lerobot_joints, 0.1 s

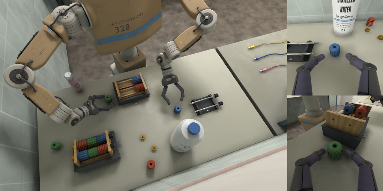R joints 76 67 -117 90 -40 52 101, 255 -295 25, -23 82 -53, 96 27 0, 50, tips 0 -34 146, 0 33 146. L joints 81 4 -118 100 -38 -70 -118, 477 19 55, 82 -21 -53, -25 -97 0, 57, tips 0 37 146, 0 -36 146. Torso joints 537. Base. Camera 702 -334 882, -37 24 -90, 55 84 0
{"right_j1.pos": 76.1, "right_j2.pos": 67.0, "right_j3.pos": -117.0, "right_j4.pos": 89.8, "right_j5.pos": -40.1, "right_j6.pos": 51.8, "right_j7.pos": 100.5, "right_grip.pos": 40, "right_thumb_x.pos": 0.0, "right_thumb_y.pos": -34.1, "right_thumb_z.pos": 146.2, "right_index_x.pos": 0.0, "right_index_y.pos": 32.6, "right_index_z.pos": 146.2, "left_j1.pos": 81.4, "left_j2.pos": 3.8, "left_j3.pos": -118.4, "left_j4.pos": 99.7, "left_j5.pos": -38.2, "left_j6.pos": -69.9, "left_j7.pos": -118.2, "left_grip.pos": 45, "left_thumb_x.pos": 0.0, "left_thumb_y.pos": 36.9, "left_thumb_z.pos": 145.9, "left_index_x.pos": 0.0, "left_index_y.pos": -36.3, "left_index_z.pos": 146.4, "t1.pos": 536.5, "forward.pos": 0.0, "left.pos": 0.0, "turn_left.pos": 0.0}

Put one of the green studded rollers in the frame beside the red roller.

{"right_j1.pos": 75.9, "right_j2.pos": 66.8, "right_j3.pos": -117.0, "right_j4.pos": 89.6, "right_j5.pos": -40.0, "right_j6.pos": 51.8, "right_j7.pos": 100.6, "right_grip.pos": 33, "right_thumb_x.pos": 0.0, "right_thumb_y.pos": -29.1, "right_thumb_z.pos": 146.2, "right_index_x.pos": 0.0, "right_index_y.pos": 28.6, "right_index_z.pos": 147.2, "left_j1.pos": 81.4, "left_j2.pos": 3.8, "left_j3.pos": -118.5, "left_j4.pos": 99.7, "left_j5.pos": -38.2, "left_j6.pos": -69.9, "left_j7.pos": -118.2, "left_grip.pos": 45, "left_thumb_x.pos": 0.0, "left_thumb_y.pos": 37.1, "left_thumb_z.pos": 145.9, "left_index_x.pos": 0.0, "left_index_y.pos": -35.8, "left_index_z.pos": 146.4, "t1.pos": 536.5, "forward.pos": 0.0, "left.pos": 0.0, "turn_left.pos": 0.0}
